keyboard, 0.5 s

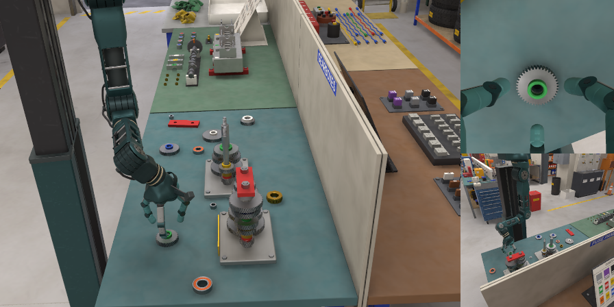R -211 854 1102, 0 100 0, -86 0 -51, 71, tips 0 -44 152, 38 22 153, -38 22 153. Base. Camera 914, -2 50 87, 100 4 0

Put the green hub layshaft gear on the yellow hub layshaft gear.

> f24
